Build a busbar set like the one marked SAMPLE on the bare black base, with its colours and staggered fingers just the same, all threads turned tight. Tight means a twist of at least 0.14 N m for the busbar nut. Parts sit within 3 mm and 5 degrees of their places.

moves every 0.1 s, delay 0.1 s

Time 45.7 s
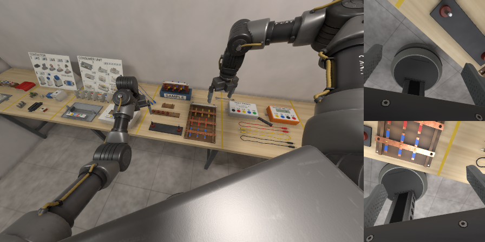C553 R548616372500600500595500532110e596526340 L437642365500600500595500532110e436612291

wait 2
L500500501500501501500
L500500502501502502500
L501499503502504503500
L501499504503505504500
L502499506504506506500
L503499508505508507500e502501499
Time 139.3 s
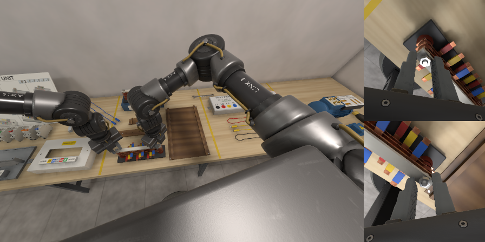C553 R469643318500600500550500587022e517549343 L419644311500600500570500571021e376536289

R500500499500445500500 L500500500500445500500
R500499499500442500500 L500499500500441500500
R500500499500441500500e495488496 L500500500500441500500
R500499500500441500500 L500500500500441500500
R500500500500441500500 L500500500500441500500
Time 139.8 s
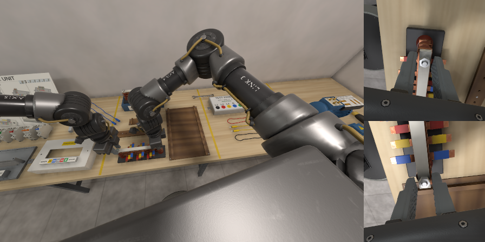C553 R469644318500600500467500594022e516544342 L419644311500600500492500600021e374540288

R500500500500442500500e494489495 L501500500500442500500
R500500500500442500500 L501500500500443500500
R501500500500441500500 L500500500500442500500e498503499
R501500500500442500500 L499500499500442500500
R500500500500442500500e494487494 L500500500500442500500
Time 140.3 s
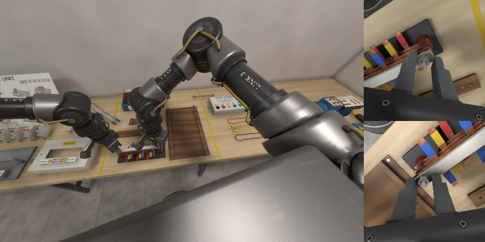C553 R469644318500600500403500523022e513539340 L419644311500600500412500547021e373543287

R500500500500442500500 L501500500500442500500
R500499499500441500500 L500499500499441500500
R500499500500442500500 L500499500499441500500
R500500500500442500500e499497499 L500500500500441500500e499504500
R500500500500442501500 L501500500500442500500
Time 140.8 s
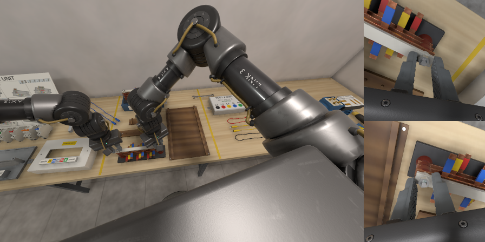C553 R469644318500600500428500431022e511533337 L419644311500600500412500452021e371546286

R500500500500442501500e501502501 L500500500500442500500
R501500500500442500500 L500500500499442500500
R500500500500441500500e501503501 L500500499500441500500
R500499500500442500500e501503501 L500500499500442500500
R500500500500441500500 L500500500500441500500
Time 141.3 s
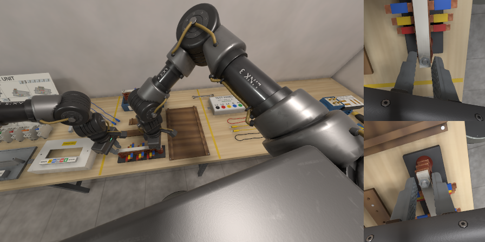C553 R469644317500600500518500402022e510533337 L419644311500600500492500400021e370549285

R500500500500441500500e500501500 L501500501499441500500e499503501
R500500500500442500500 L501500500499442500500e502495502
R500500500500442500500e500499500 L500500500500443500500e503492502
R500499500500445500478e501502501 L500499500500446500478
R501500500500463500500 L500500499500462500500
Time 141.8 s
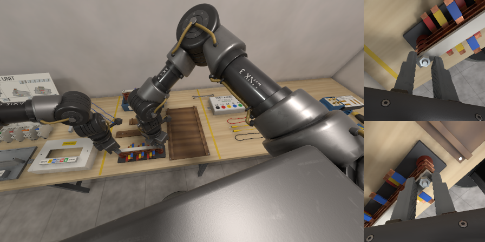C553 R469644318500600500592500462022e510533337 L419645311500600500579500439021e371549286

R500500500500483500500 L500500499500482500500
L500500500
R500500500500505500500 L500500500500505500500
R500500500500523500500 L500500500500523500500
R500500500500542500500 L500500500500542500500
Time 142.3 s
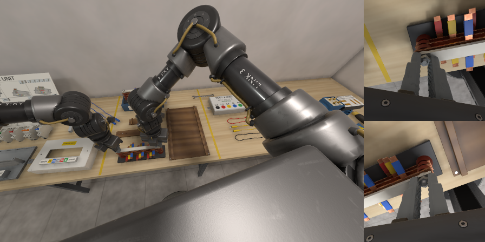C553 R469644318500600500600500493012e511534337 L419644311500600500595500467012e370549285

R500500500500553500500 L500500500500554500500e503492502
R500500500500556500500 L500500500500556500500
R500500500500557500500 L500500500500557500500
R500500500500556500500 L500500500500557500500
R500500500500556500500 L500500500500557500500
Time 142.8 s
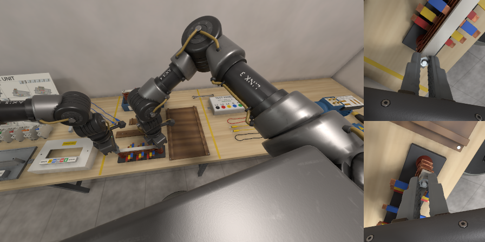C553 R469644318500600500561500421012e513539340 L419644311500600500539500408012e371547286

R500500500500556500500 L500500500500556500500e503493502
R500500500500556500500 L500500499501556500500
R500500500500556500500e504509503 L500500499501556500500
R500500500500556500500 L500500499500556500500
R500500500500557500500 L500500500500557500500e503493502
